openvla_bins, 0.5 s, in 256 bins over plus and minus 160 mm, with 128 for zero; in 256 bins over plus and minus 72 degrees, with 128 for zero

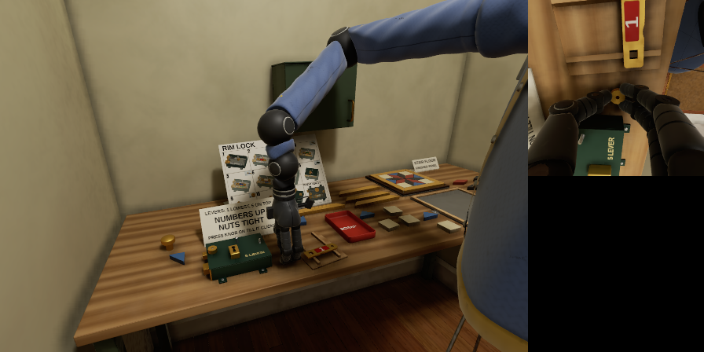R 63 220 748, 6 94 34, 28 31 -91, 11, tips 0 -18 176, 15 15 178, -15 16 178. Base. Camera 484, -5 -94 -34

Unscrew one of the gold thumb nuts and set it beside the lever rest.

128 128 128 128 128 128 40 128 110 133 128 143 131 128 145 132 128 128 128
